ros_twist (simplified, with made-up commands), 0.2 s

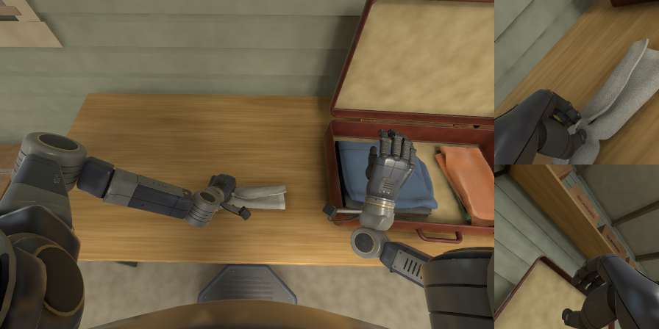R 429 -314 1100, 96 -24 -18, 17 -4 98, 39, tips 15 20 125, 21 74 126, 4 74 126, -13 75 121, -28 77 109. L 397 69 828, 6 0 -100, -96 27 -5, 4, tips 18 -42 122, 21 -60 125, 4 -60 124, -13 -56 122, -28 -58 109. Base. Head 1 60. Camera 99 0 1560, 50 1 -87, 2 -100 0

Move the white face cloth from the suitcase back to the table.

right_twist: {linear: {x: 0.000, y: 0.000, z: 0.000}, angular: {x: 0.00, y: 0.00, z: 0.00}}
right_gripper: {position: 0.039}
right_thumb: {thumb_x: 0.000, thumb_y: 0.000, thumb_z: 0.000}
right_index: {index_x: 0.000, index_y: 0.000, index_z: 0.000}
right_middle: {middle_x: 0.000, middle_y: 0.000, middle_z: 0.000}
right_ring: {ring_x: 0.000, ring_y: 0.000, ring_z: 0.000}
right_little: {little_x: 0.000, little_y: 0.000, little_z: 0.000}
left_twist: {linear: {x: 0.000, y: 0.000, z: 0.000}, angular: {x: 0.00, y: 0.00, z: 0.00}}
left_gripper: {position: 0.000}
left_thumb: {thumb_x: -0.002, thumb_y: 0.018, thumb_z: 0.007}
left_index: {index_x: 0.001, index_y: -0.013, index_z: 0.001}
left_middle: {middle_x: 0.000, middle_y: 0.000, middle_z: 0.000}
left_ring: {ring_x: 0.000, ring_y: -0.007, ring_z: 0.000}
left_little: {little_x: 0.000, little_y: -0.008, little_z: 0.000}
cmd_vel: {linear: {x: 0.000, y: 0.000}, angular: {z: 0.00}}
head: {pan: 0.00, tilt: 0.00}
